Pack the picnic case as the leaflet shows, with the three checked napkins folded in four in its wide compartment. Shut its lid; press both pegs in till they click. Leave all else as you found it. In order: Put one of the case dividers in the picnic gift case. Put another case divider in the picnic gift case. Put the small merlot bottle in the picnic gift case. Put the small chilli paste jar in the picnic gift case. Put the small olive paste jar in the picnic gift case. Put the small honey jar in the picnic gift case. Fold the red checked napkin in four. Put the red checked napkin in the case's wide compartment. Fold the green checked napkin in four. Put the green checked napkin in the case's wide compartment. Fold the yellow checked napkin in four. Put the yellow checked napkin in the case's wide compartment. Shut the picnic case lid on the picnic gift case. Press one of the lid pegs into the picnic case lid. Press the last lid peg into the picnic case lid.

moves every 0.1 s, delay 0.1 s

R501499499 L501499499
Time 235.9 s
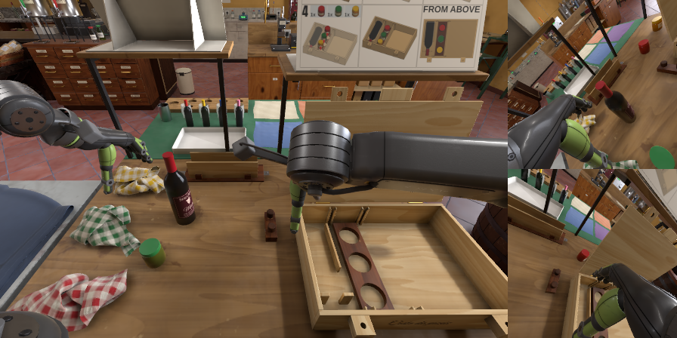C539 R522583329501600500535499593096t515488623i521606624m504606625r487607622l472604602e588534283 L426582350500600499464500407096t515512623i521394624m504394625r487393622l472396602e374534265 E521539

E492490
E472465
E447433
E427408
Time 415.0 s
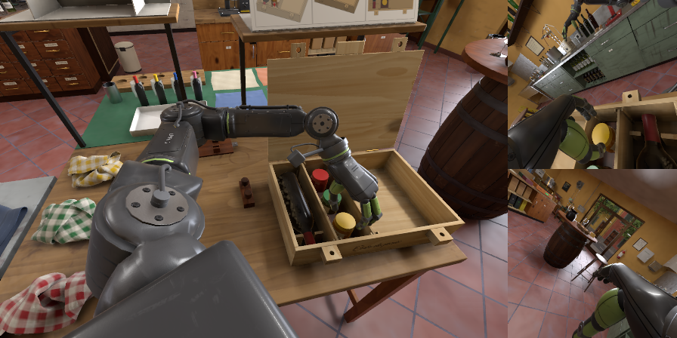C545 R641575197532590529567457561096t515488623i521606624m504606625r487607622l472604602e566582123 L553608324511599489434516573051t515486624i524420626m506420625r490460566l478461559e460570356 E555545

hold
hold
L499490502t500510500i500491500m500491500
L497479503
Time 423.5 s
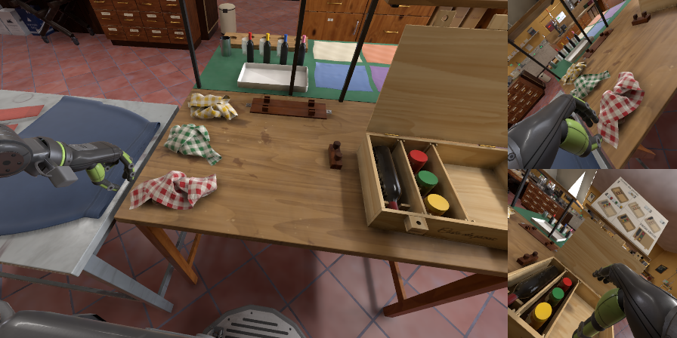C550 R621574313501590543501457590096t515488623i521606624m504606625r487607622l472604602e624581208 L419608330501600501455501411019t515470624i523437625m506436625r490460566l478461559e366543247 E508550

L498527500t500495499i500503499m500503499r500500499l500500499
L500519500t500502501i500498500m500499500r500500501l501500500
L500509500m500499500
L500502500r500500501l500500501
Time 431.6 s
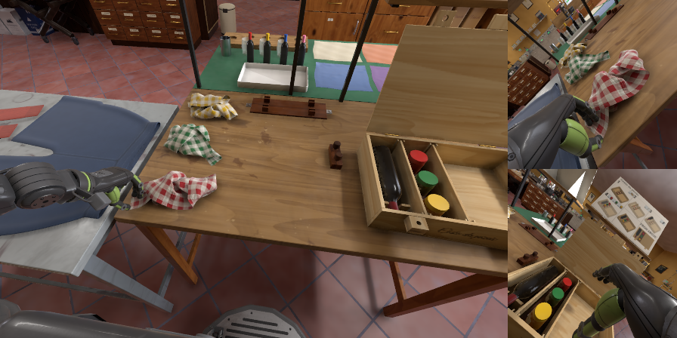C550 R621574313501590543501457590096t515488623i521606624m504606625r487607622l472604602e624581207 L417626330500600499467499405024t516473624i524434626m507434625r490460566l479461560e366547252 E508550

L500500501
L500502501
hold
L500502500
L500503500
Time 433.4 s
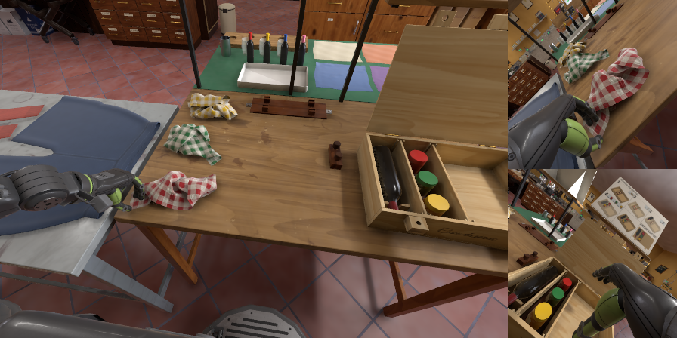C550 R621574313501590543501457590096t515488623i521606624m504606625r487607622l472604602e624581208 L417628330500600499467499405024t516473624i524434626m507434625r490460566l479461560e366548253 E508550

hold
L499502500t500498500
Lt500494499i500501501m500502500r500500499l500500499
L499502500t500490498i500503500m499504499r500500497l501500497
L499503500t500491498
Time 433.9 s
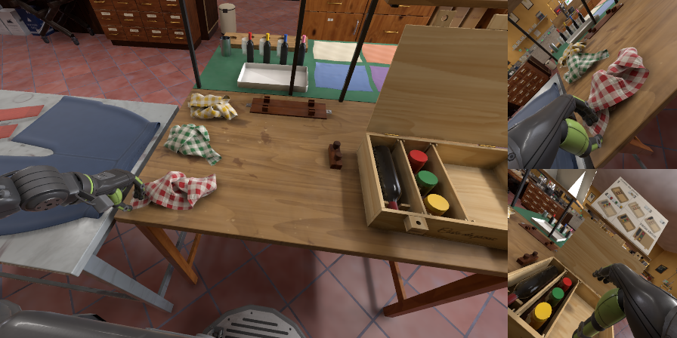C550 R621574313501590543501457590096t515488623i521606624m504606625r487607622l472604602e624581208 L417628330500600500467500406021t516471624i523435625m507435625r490460566l479461559e366548253 E508550

Lt500496499m500503499r500500497l501499497
Lt500501500m500501500r500500497l501500497
Lt500503501i500500501m500500501r500500497l500500498
Lt500504501m500499501r500499498l500499498
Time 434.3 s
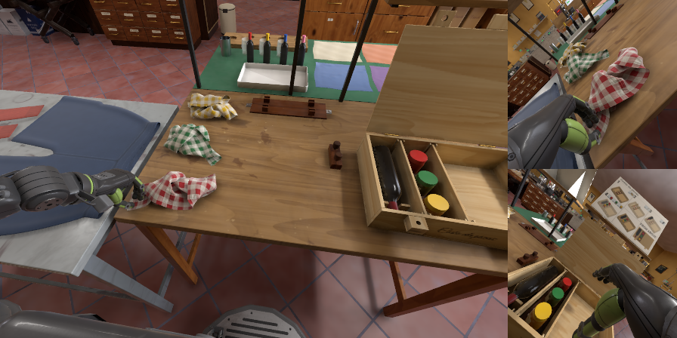C550 R621574313501590543501457590096t515488623i521606624m504606625r487607622l472604602e624581208 L417629330500600500467500406011t516464622i523437624m506438624r490460562l479460556e366548253 E508550

Li500499501l500499500
Li501500500r499499501l500500501
Lt500496500i500502500m500502500
Lt500493498i500504499m500503499r500499499l500500499
Lt500493498m500503499r500499497l500499498
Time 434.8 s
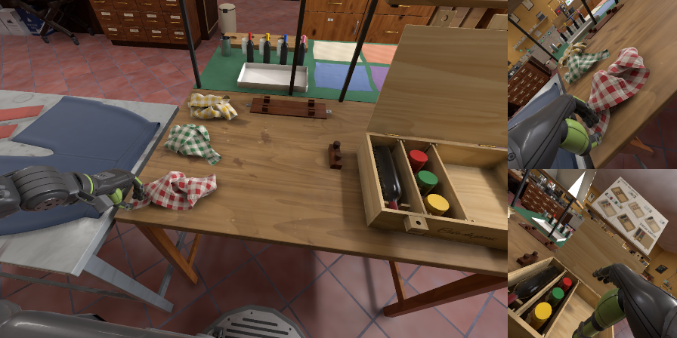C550 R621574313501590543501457590096t515488623i521606624m504606625r487607622l472604602e624581208 L417628330500600500467500405014t515467623i524437625m506438625r490459561l479460555e366548253 E508550

Lt500495498i500503499m500503499
Lr500499497l500499498
Lt500499500l500499498
Lt499508503i500496502m500498502r500500501l501500500
L500500500500500500500t499504503i500499502m500501502r500502509l501502508
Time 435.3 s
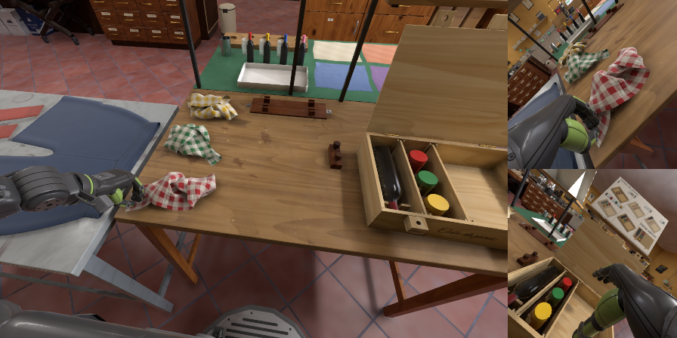C550 R621574313501590543501457590096t515488623i521606624m504606625r487607622l472604602e624581208 L417629330500600500467500405002t516459621i523441623m506442623r490458557l478459552e366548253 E508550

Lt500502502m500502501
Lt500497501i501502501m500504500
Lt500496500i501503500m500505500
Lt500496500i500504500
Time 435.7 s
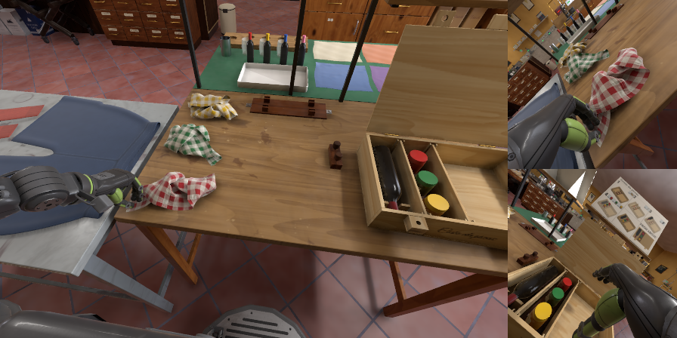C550 R621574313501590543501457590096t515488623i521606624m504606625r487607622l472604602e624581208 L417628330500600500467500405005t515463624i523442625m506444625r490460566l479461560e366548253 E508550

Lt500495500i500504500m500505500
Lt500496500i500504500m500505500
Lt500495500i500504500m500505500
Lt500495500i500504500m500505500
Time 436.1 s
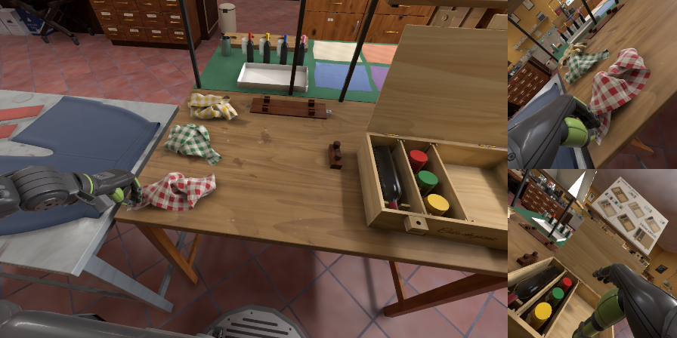C550 R621574313501590543501457590096t515488623i521606624m504606625r487607622l472604602e624581208 L417628330500600500467500405000t515459625i524447625m506449626r490460566l479461560e366548253 E508550

Lt500494499i500505499
L499501500t500495499i500505499m500503499
L499499500t500492498i499504499m500504498l500500499
L499496499500499500500t500487496i498505499m499506497r500500497l500500497
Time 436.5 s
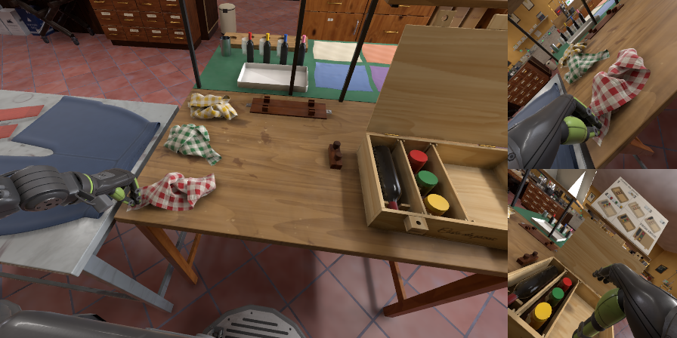C550 R621574313501590543501457590096t515488623i521606624m504606625r487607622l472604602e624581208 L417628330500600500467500405000t515458626i525450625m506451627r490460566l479461560e366548253 E508550

L500490499501498500500t500484495i497506498m499507496
L500485499501497500500r500500497l501500497
L500484498500497500500i498506498r500500497l501499497
L500484498500497499500r500500497
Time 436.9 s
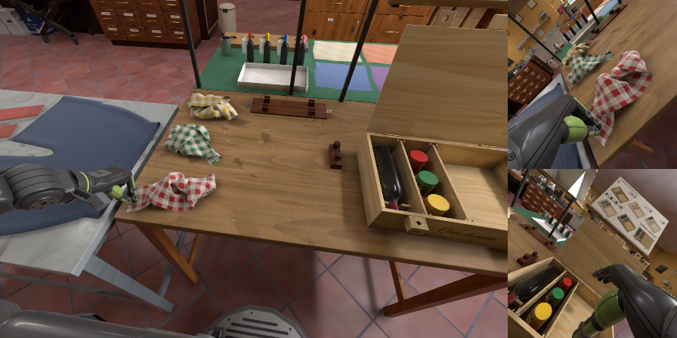C550 R621574313501590543501457590096t515488623i521606624m504606625r487607622l472604602e624581207 L417625330500600501470501405000t515457626i524451625m507452626r490460563l479461557e366546251 E508550

L500484498501497499500t500500499i500499500m500498499r500500497l500500498
L499484498501497500500r500499500l500500501
L499488499r500500503l500501503
L500493500500499500500t500498499r500500504l500501504
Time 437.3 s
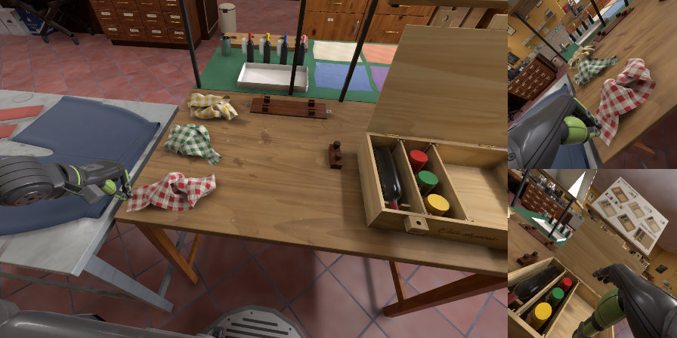C550 R621574313501590543501457590096t515488623i521606624m504606625r487607622l472604602e624581207 L417618329500600502475502403000t515459626i524451625m507450626r490460560l479460554e366543248 E508550

L500496500t500496499i500499500r500500503
Lr500500502
hold
hold
